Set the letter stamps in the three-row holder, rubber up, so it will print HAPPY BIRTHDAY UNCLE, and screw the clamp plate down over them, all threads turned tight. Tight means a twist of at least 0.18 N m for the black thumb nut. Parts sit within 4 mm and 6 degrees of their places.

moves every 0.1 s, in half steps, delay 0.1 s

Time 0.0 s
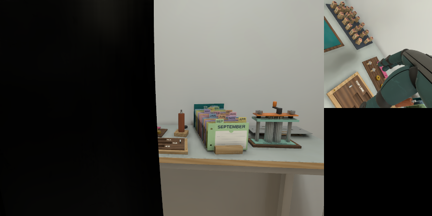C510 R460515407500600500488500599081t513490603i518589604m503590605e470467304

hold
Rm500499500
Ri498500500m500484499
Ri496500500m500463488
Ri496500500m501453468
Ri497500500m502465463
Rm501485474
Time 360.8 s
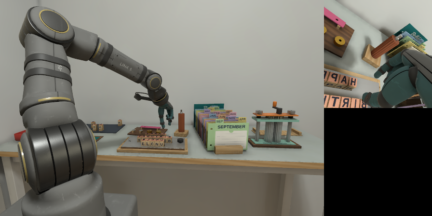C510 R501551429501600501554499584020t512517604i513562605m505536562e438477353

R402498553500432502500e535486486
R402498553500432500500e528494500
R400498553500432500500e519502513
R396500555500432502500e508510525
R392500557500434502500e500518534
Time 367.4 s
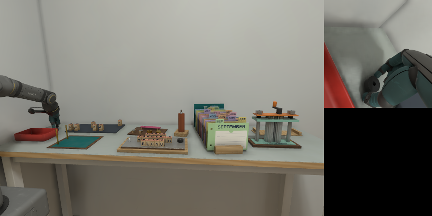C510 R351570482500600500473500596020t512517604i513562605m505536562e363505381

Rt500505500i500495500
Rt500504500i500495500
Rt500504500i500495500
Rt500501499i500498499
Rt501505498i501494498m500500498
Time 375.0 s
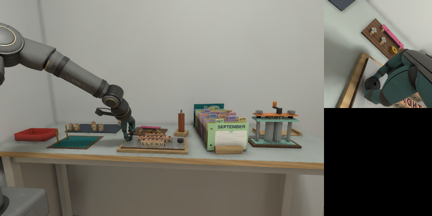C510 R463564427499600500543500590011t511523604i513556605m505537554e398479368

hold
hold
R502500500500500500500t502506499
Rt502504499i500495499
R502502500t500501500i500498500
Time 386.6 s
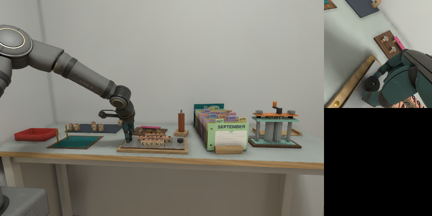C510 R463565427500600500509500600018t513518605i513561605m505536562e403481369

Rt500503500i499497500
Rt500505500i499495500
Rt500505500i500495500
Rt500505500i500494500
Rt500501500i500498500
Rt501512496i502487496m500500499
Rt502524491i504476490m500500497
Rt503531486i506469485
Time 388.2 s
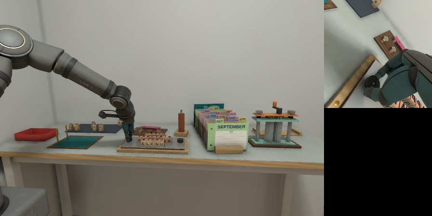C510 R463565427500600500509500600009t514525604i512555605m505537554e403481369

R500498502
Rt502530487i506469485m500501499
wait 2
R500500502500502500500
R498500502500516500500
R498498500500534500500
R500498500500544500500
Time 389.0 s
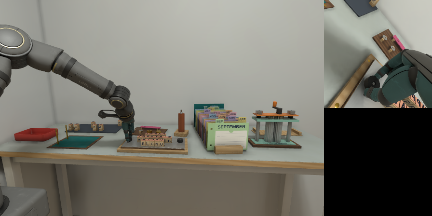C510 R463565427500600500515500599009t513524604i513554605m505538553e402481369

R500498500500548500500
R500498500500548500500
R502498500500550500500
R502498500500550500500e457508511
R500500500500550500500t511531486i505471485
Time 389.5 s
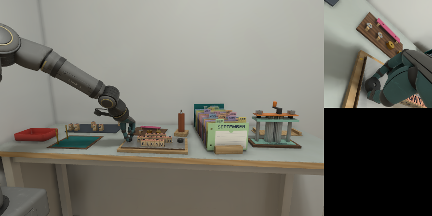C510 R463565427500600500551500586008t506525604i514553605m505538553e396479368

R500500498500548500500
R502498498500548500500
R502498498500548500500t514531486i505472486
R500498498500550500500
R500498498500550500500e431572545
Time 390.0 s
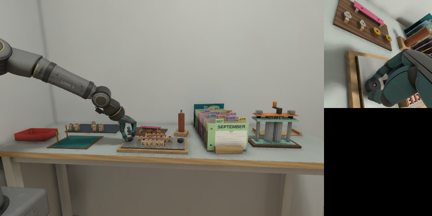C510 R463565427499600500579500561008t506525604i514553605m505538553e384484373

R500498498498548498500
R500498498498538498500t516531486
R500498498500528500500
R500498498500522502500
R500500498500518502500t518531485
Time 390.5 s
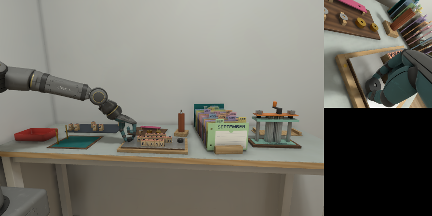C510 R463565427500600500594500534008t505525604i514553605m505538553e372498381

R500500498498518500500
R500498496500518500500
R500498498500518500500t519532485
R500500500500496500500
Rt520532485i504473487
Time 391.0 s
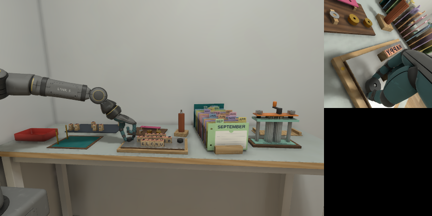C510 R463565427500600500597500523008t505525604i514553605m505538553e369503383

hold
Rt520532484
hold
Rt512519494i501483494
Rt501502500i500498500
Rt499499500i500501500
Rt500499500i500501500
Rt501498500i500501500
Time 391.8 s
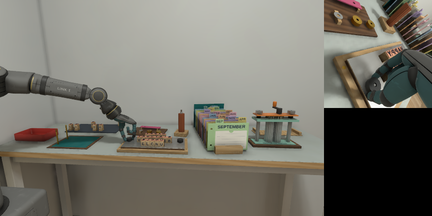C510 R463565427500600500596500528011t506523604i515555606m505538553e370502383

Rt501498500i500502500
Rt503492500i499507500m500499503
Rt504495500i498508499m500499506
Rt505497500i499504499m500499506
Ri499499500m500500505
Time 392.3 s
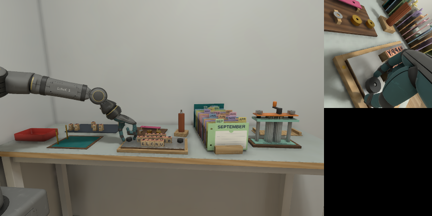C510 R463565427500600500596500527020t509517604i514563605m505536557e370502383

Rm500500504
hold
R502498500t501501501
hold
hold
hold
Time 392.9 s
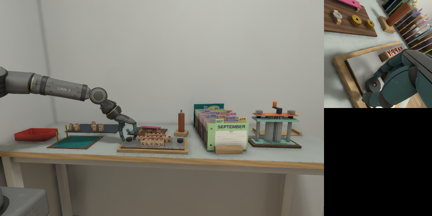C510 R463565427500600500596500527019t512518605i513561606m505536562e370502383

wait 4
R502500498
hold
hold
hold
R502478500t500497500i499503500
R502452500
R500418500i500502500
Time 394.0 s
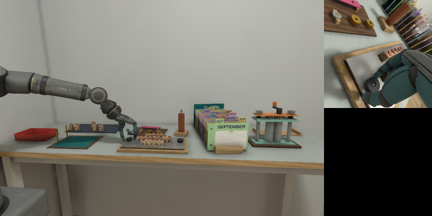C510 R463564427500600500596500527019t512517605i513562606m505536562e370501382

R500396500
R500382498e501476484
R497384492e499476482
R478406468e480476471
R462434445e459476455
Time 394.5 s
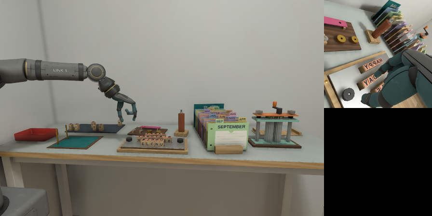C510 R463541427500600500596500527022t512515605i513563606m505536562e370496379

R456466437e449482452
R462488445e457490461
R478498468e473496478
Re489500491
R500500498
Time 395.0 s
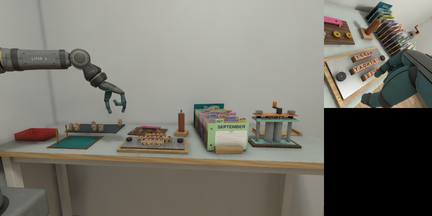C510 R455533415500600501596500527022t512515605i513563606m505536562e361492369

hold
hold
hold
hold
hold
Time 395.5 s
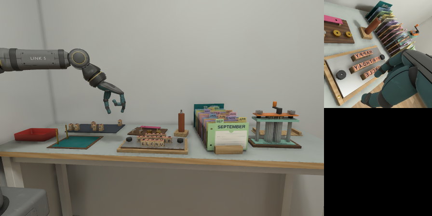C510 R455533415500600500596500527022t512515605i513563606m505536562e361492369

hold
hold
hold
hold
hold
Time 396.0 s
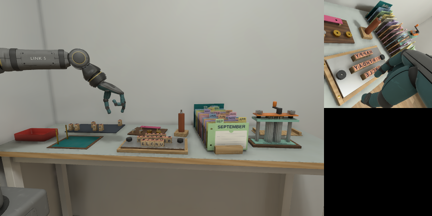C510 R455533415500600500596500527022t512515605i513563606m505536562e361492369

done
